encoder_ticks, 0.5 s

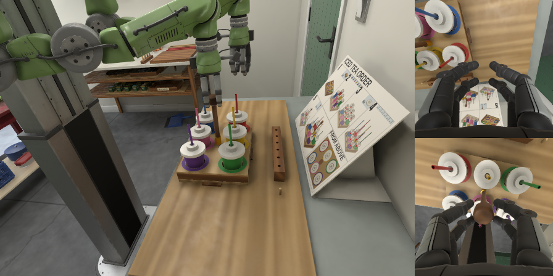R joints -35 -19 96 26 133 130 -114, 429 42 228, 0 0 -100, 20 -98 0, 34, tips 19 -25 147, 18 25 147, -18 25 146, -18 -25 146. L joints 8 -15 82 47 62 -150 -46, 499 253 246, 0 0 -100, 18 98 0, 18, tips 18 17 147, 18 -17 147, -18 -17 147, -18 18 147. Torso joints 819. Base. Camera 579 -597 524, -23 80 -55, 97 20 -12
1654,1828,3146,2347,3559,3528,749,34,19,-25,147,18,25,147,-18,25,146,-18,-25,146,2134,1881,2976,2581,2751,344,1524,18,18,17,147,18,-17,147,-18,-17,147,-18,18,147,819,0,0,2048

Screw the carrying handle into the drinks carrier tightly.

1656,1827,3145,2352,3562,3528,459,34,19,-25,147,18,26,146,-18,25,146,-18,-25,146,2134,1881,2976,2581,2751,344,1524,18,18,18,147,18,-18,147,-18,-18,147,-18,18,147,819,0,0,2048
